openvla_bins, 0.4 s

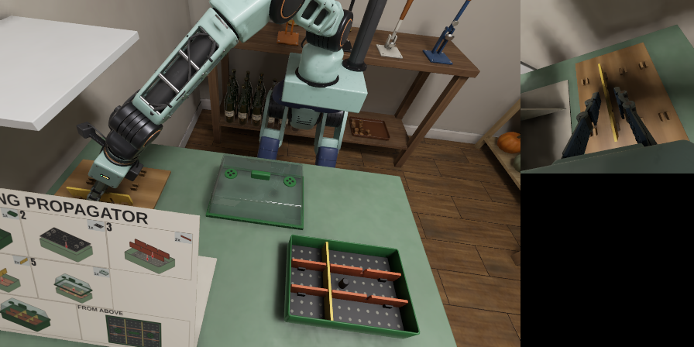R -407 42 627, -64 46 61, 11 -73 67, 33. Base. Camera 584, 7 -65 -76

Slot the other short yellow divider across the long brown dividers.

128 128 128 128 128 128 2 128 128 128
